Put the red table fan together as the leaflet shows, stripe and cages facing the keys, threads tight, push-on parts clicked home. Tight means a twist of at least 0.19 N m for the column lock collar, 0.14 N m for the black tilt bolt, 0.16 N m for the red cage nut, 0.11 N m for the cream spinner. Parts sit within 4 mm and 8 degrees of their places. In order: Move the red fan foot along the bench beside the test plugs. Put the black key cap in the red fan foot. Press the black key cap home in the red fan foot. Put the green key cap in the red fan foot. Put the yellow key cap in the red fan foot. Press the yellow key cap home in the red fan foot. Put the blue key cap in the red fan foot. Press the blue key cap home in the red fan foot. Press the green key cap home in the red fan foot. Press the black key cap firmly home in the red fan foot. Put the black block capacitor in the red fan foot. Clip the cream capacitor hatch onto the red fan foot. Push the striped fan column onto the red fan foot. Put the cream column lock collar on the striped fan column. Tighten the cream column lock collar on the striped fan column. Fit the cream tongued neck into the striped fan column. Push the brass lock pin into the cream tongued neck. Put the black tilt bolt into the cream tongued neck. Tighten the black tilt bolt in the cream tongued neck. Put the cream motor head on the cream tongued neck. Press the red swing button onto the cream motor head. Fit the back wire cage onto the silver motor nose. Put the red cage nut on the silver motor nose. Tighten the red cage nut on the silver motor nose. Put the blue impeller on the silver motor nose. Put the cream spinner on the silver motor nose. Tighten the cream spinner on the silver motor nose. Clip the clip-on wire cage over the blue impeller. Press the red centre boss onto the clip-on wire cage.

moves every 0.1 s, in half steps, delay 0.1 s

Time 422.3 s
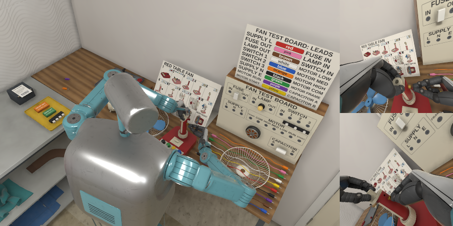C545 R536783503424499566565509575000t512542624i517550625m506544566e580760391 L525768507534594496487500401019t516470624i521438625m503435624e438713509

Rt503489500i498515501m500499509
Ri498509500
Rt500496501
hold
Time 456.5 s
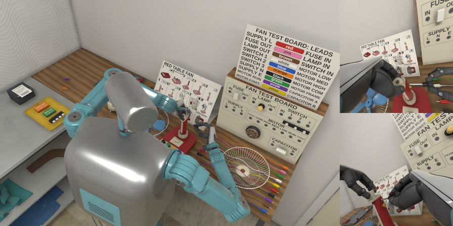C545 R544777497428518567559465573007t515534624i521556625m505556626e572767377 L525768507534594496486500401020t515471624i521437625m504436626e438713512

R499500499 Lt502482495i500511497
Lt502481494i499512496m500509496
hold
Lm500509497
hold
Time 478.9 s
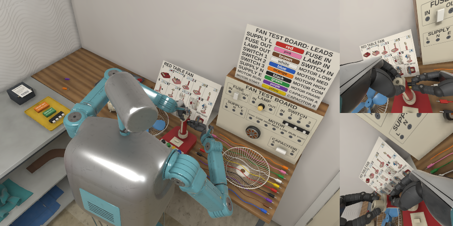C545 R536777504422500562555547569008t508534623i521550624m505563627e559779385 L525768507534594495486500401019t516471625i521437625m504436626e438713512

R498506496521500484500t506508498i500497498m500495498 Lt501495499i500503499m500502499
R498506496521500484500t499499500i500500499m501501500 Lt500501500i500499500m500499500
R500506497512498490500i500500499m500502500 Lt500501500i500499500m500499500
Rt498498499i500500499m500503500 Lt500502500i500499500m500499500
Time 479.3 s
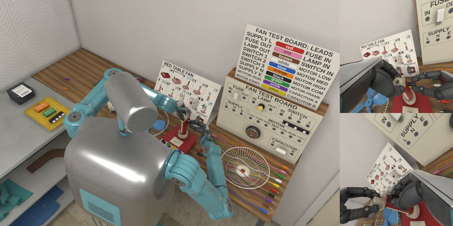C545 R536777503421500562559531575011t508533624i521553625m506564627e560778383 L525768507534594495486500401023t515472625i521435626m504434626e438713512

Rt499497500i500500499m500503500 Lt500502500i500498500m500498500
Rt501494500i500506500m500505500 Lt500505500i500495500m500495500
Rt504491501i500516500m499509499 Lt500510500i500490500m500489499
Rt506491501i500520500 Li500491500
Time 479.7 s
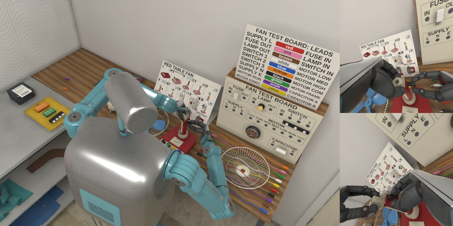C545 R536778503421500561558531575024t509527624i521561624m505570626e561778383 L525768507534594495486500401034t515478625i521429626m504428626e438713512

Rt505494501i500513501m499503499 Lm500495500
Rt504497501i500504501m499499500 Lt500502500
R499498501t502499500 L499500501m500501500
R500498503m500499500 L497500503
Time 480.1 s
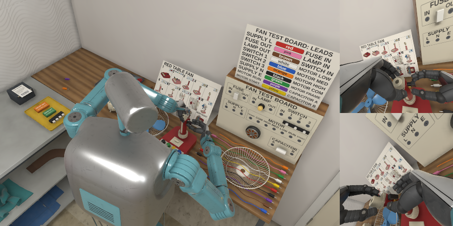C545 R536778503421500561558531575037t514521625i521573625m504573626e561778383 L525768507534594495486500401044t515483625i521424626m504423626e438713512

hold
R500500500
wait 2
R523498481 L492474500
R542498463 L482452502
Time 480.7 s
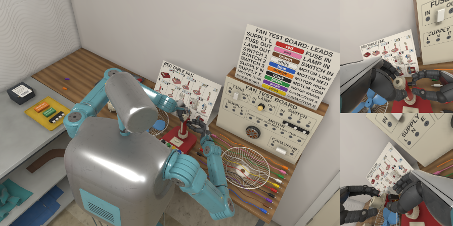C545 R536778503421500561558531575037t514521624i521573625m504572626e562776382 L524768507534594495486500401044t515483625i521424626m504424625e437711512

R539492457 L478452507494494497500
R522486461 L475468512487484493500
R510486474 L471488520478472488500
R507492487 L469504525472462486500
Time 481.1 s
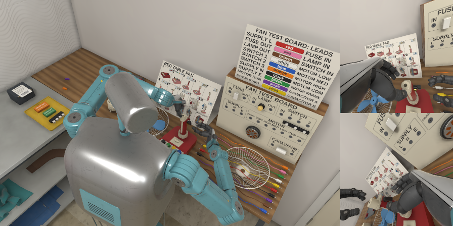C545 R544776495421500562559531575037t514521624i521573625m504572626e568770374 L520759509538592492494494400044t515483625i521424626m504424625e431709514

R503498494 L464512530467452483500
L459516533462446482500
L456518533461442480500
L455518532462442482500
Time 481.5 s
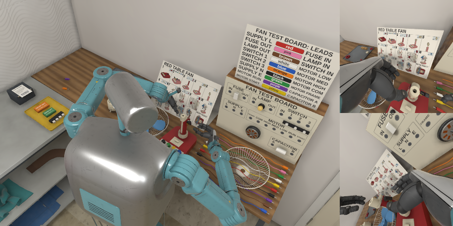C545 R544775493421500561559531575037t514521624i521573625m504572626e569769373 L512761515554583486527467409044t515483625i521424626m504424625e421716516

L455518529464442483500
L453516527465440484500
L452518526467438486500
L450518525465438487500t500502500i500498500m500498500
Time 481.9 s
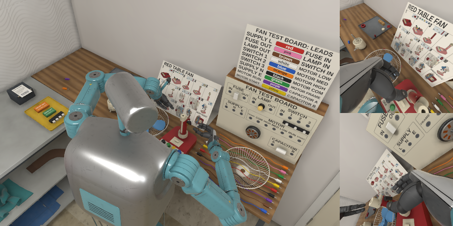C545 R544775493421500561558531575037t514521624i521573625m504572626e569769373 L502764522569572493556441441044t515483625i521424626m504424625e412722517

L449520523467438489500t500507500i500492500m500492500
L449520521468438490500t500513500i500487500m500487500
L447518516468438490500t500516500i500484500m500484500
L445518515468438490500t500518500i500483500m500483500
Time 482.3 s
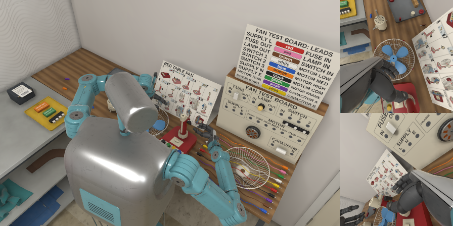C545 R544775493421500561558531575037t514521624i521573625m504572626e569769373 L491768527574566510567427487064t515493625i521413626m504413625e402727516

L447520514469436493500
L447520511469436493500
L447520508470436494500e456506489
L446520505469436496500
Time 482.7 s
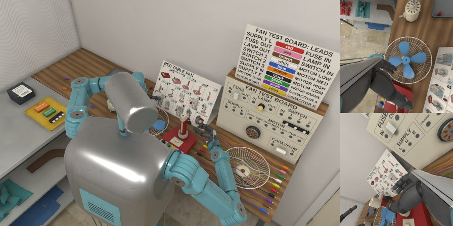C545 R544775493421500561558531575037t514521624i521573625m504572626e569769373 L480772531569566529556425536093t515508624i521399626m504399625e392729514

L446518502467436497500
L446518502469436498500
L446518499469436498500
L447516495469436498500
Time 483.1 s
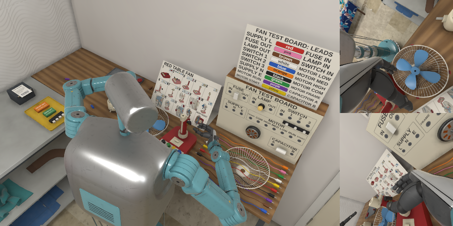C545 R544775493421500561558531575037t514521624i521573625m504572626e569769373 L467776532553573543528437573093t515508624i521399626m504399625e383731510

L450516492469438498500
L451516491467438500500
L453514489466436501500
L454512488468436503500
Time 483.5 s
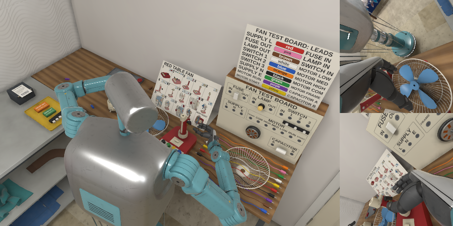C545 R544775493421500561558531575037t514521624i521573625m504572626e569769373 L456780530532584544487458590093t515508624i521399626m504399625e374732506

L456512486468438503500
L458510486466438501500
L460510485465438503500
L463508485465438503500
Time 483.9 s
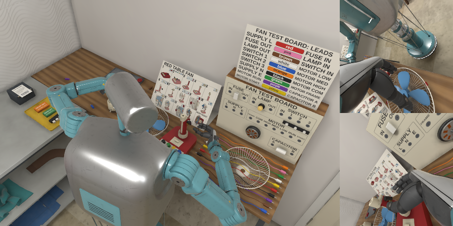C545 R544775493421500561558531575037t514521624i521573625m504572626e569769373 L445783526512594532446479582093t515508624i521399626m504399625e366731501

L465506484463438502500
L467504483463440502500
L468504484462440503500
L470502486462440503500
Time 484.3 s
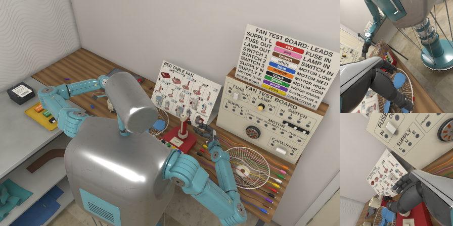C545 R544775493421500561558531575037t514521624i521573625m504572626e569769373 L437784522501600508415497552093t515508624i521399626m504399625e358729495

L471500487462440503500
L474500487463444502500
L484500491477466501500
L494500497
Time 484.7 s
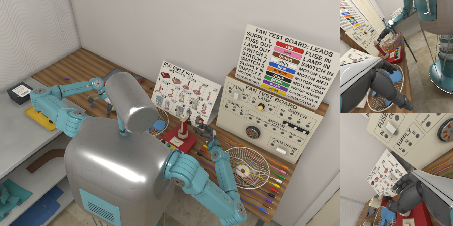C545 R544775493421500561558531575037t514521624i521573625m504572626e569769373 L432784518502598481401504512093t515508624i521399626m504399625e353725490

hold
L501500501500500500500
hold
L499500499497496500500
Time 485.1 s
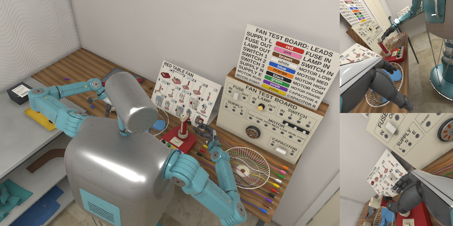C545 R544775493421500561558531575037t514521624i521573625m504572626e569769373 L432784518502598480401504510093t515508624i521399626m504399625e353725490

L490500496483476501500
L481498494470456500500
L477498495465450500500
L481500497467454500500
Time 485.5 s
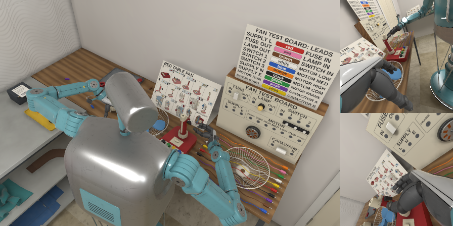C545 R544775493421500561558531575037t514521624i521573625m504572626e569769373 L429784517508594466401504488093t515508624i521399626m504399625e350723486

L486500498476464500500
L491500498483476498500
L496502499490488499500
hold
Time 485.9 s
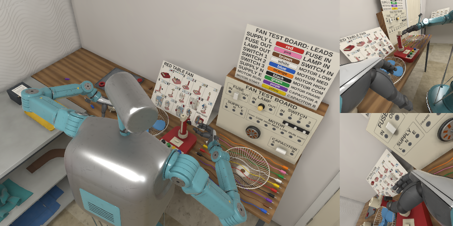C545 R544775493421500561558531575037t514521624i521573625m504572626e569769373 L427783516518587454407501465093t515508624i521399626m504399625e348721484

L500500500
hold
hold
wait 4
B500503497
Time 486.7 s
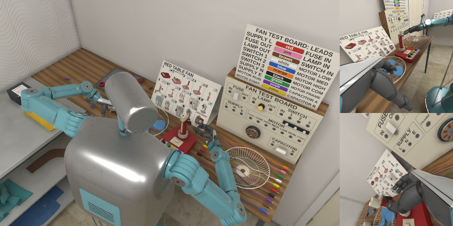C545 R544775493421500561558531575037t514521624i521573625m504572626e569769373 L427784516518587453407500464093t515508624i521399626m504399625e348721484

L501500499 B499512488
B499524475
B498536462
B498546451
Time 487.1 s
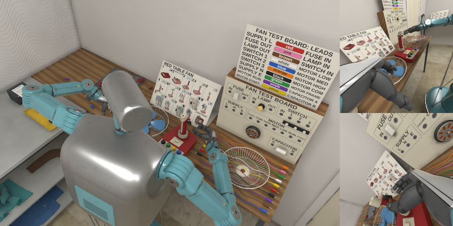C545 R542775491426500567564531571037t514521624i521573625m504572626e558769369 L427783521514587452404500471093t515508624i521399626m504399625e345721495

B498553443
B498558437
B498562434
B498562434
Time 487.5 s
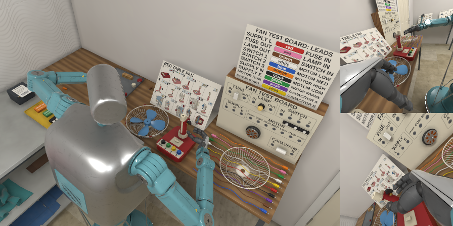C545 R534775485440500580576531557037t514521624i521573625m504572626e526769362 L427783537505587450401500490093t515508624i521399626m504399625e342721527

B498559436
B498554441
B498547448
B498538458
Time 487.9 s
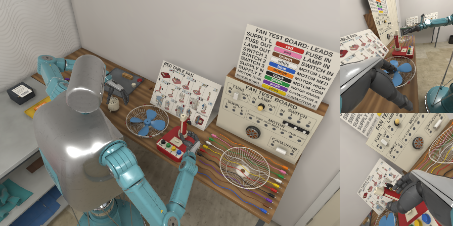C545 R526775480456500590585531542037t514521624i521573625m504572626e496769361 L430784551496586450400500508093t515508624i521399626m504399625e345721557

B498528470
B499516483
hold
hold
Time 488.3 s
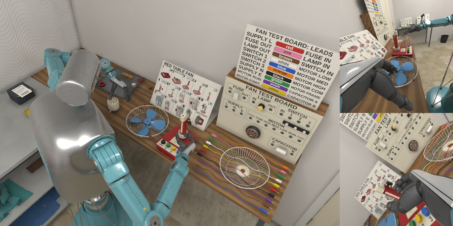C545 R523775480461500592588531537037t514521624i521573625m504572626e485769362 L431784556493586450401500515093t515508624i521399626m504399625e347721567

hold
hold
hold
hold
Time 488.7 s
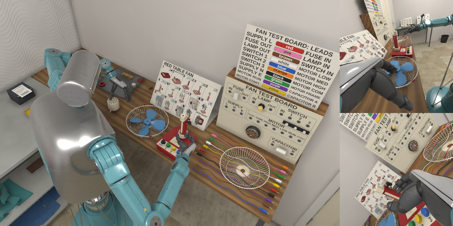C545 R523775479461500592588531537037t514521624i521573625m504572626e486769362 L432784556493587450401500514093t515508624i521399626m504399625e347721567

L500500500
hold
hold
hold
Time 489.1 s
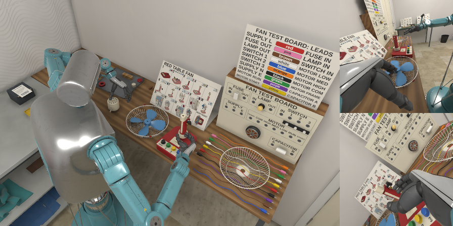C545 R523775479461500592588531537037t514521624i521573625m504572626e486769362 L431784556493587450401500514093t515508624i521399626m504399625e347721567

L478506524
L457514547
L452518559
L459518560
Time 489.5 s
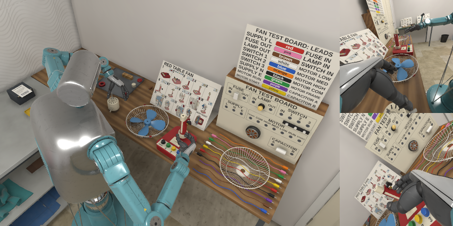C545 R523775479461500592588531537037t514521624i521573625m504572626e486769362 L424786564493587450401500514093t515508624i521399626m504399625e345719566

L467518565
L475520569501502501500
L484528556
L492534536500502500500
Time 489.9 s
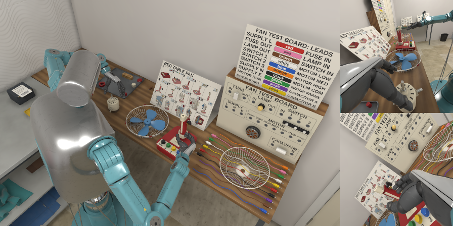C545 R523775479461500592588531537037t514521624i521573625m504572626e486769362 L419791577493587451401500515093t515508624i521399626m504399625e348723567

L495528520
L496516510
L499508504
hold
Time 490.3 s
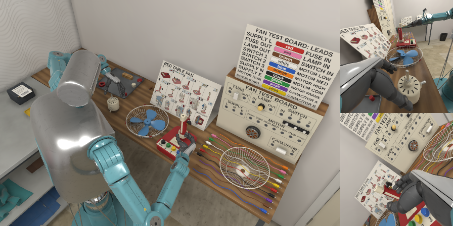C545 R523775479461500592588531537037t514521624i521573625m504572626e486769362 L418795580492587450401500516093t515508624i521399626m504399625e350726568

hold
hold
hold
L500518489
L499538477
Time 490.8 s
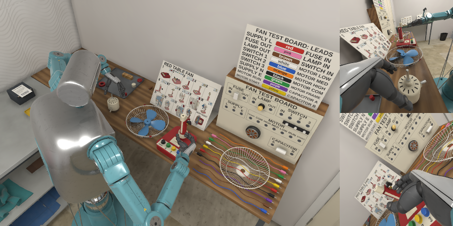C545 R523775479461500592588531537037t514521624i521573625m504572626e486769362 L418796580492587451401500516093t515508624i521399626m504399625e350726568

L499542475
L499536477
L498532479
L496528483
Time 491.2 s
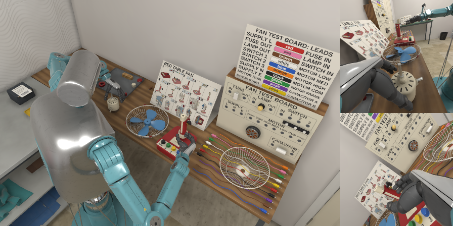C545 R523775479461500592588531537037t514521624i521573625m504572626e486769362 L418805574492587451401500516093t515508624i521399626m504399625e350728567

L498516490
L500506497
hold
Lt500497500i500502500m500503500
Lt500495500i500504500m500505500
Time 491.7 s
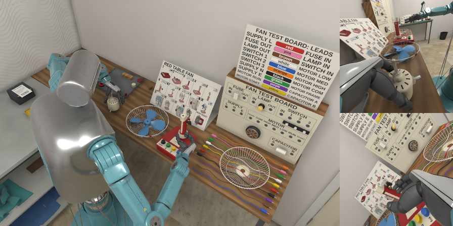C545 R523775479461500592588531537037t514521624i521573625m504572626e486769362 L417807573492587451401500516093t515508624i521399626m504399625e350729567

Lt500495500m500505500
Lt500496500i500503499m500505500
Lt500496500i500503500m500505500
Lt500496500i500504500m500505500
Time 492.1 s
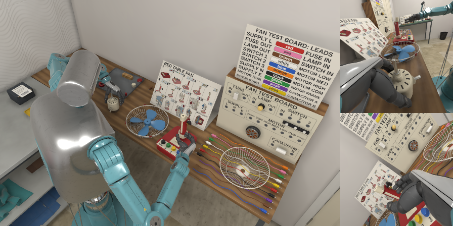C545 R523775479461500592588531537037t514521624i521573625m504572626e486769362 L417807573492587451401500516081t515501625i521404625m504406625e350729567

Lt500496500i500505500m500505500
Lt500496500m500505500
Lt500496500i500504500m500505500
Lt500501500i500505500m500505500
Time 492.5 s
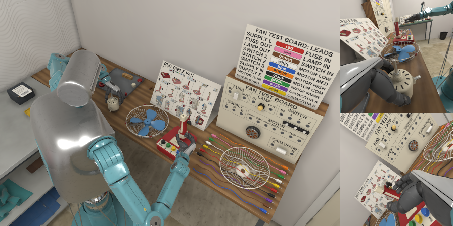C545 R523775479461500592588531537037t514521624i521573625m504572626e486769362 L417807573492587451401500516071t515497625i521410625m504412625e350729567

Lm500505500
Li500504500m501500500
Li500505500m500499500
hold
Lt500489501i500506500m500505500
Lt501476499i499514499m500509499
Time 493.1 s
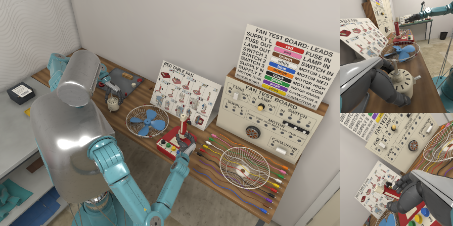C545 R523775479461500592588531537037t514521624i521573625m504572626e486769362 L417807573492587451401500516068t515498625i521415625m504414625e350729567

Lt502467496i499521497m500512498
hold
Lt501468496i499522497m500512498
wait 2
L500468500
L500436500
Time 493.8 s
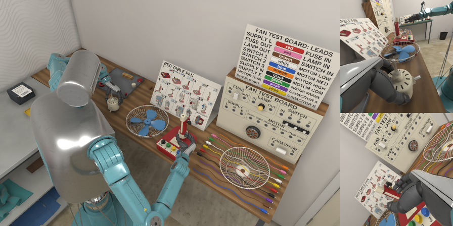C545 R523775479461500592588531537037t514521624i521573625m504572626e486769362 L417806573492587451401500516063t515495625i521416625m503416625e350727567

L504414501501500496500
L506408500502502489500
L520408499507504471500
L535412497512504457500
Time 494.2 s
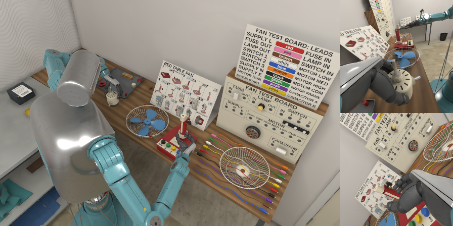C545 R523775479461500592588531537037t514521624i521573625m504572626e486769362 L418789573497588453402506517063t514495625i521416625m503416625e344718565

L559416492519504447500
L579420488522502444500
L593428482522500444500
L597436477523496448500
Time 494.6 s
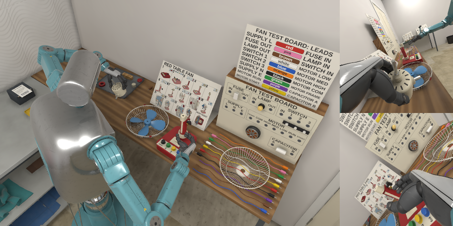C545 R523775479461500592588531537037t514521624i521573625m504572626e486769362 L434772572531589465411540522063t514495625i521416625m503416625e341715564

L599442472524494454500
L601446467525492458500
L602448460527490462500
L603450456527488465500
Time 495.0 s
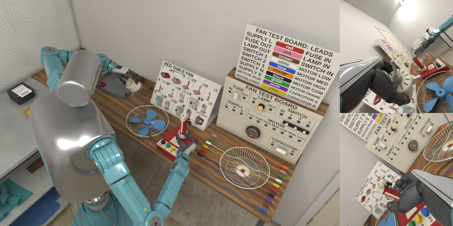C545 R523775479461500592588531537037t514521624i521573625m504572626e486769362 L456760566560578483427562528063t515495625i521417625m503417625e346719566

L603450448527486471500
L601452443529486475500
L597452439530486479500e580518525
L594454437530486485500e597508524
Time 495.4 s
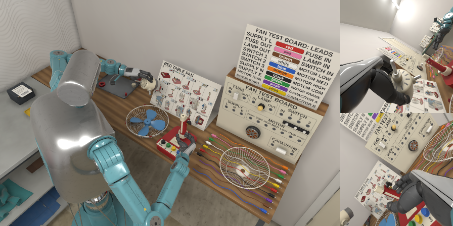C545 R523775479461500592588531537037t514521624i521573625m504572626e486769362 L479750556575566505437569535063t516496625i521417625m503417625e359726571

L592456430534486493500
L590458420538486497500
L588458410540486501500
L585462404543486507500
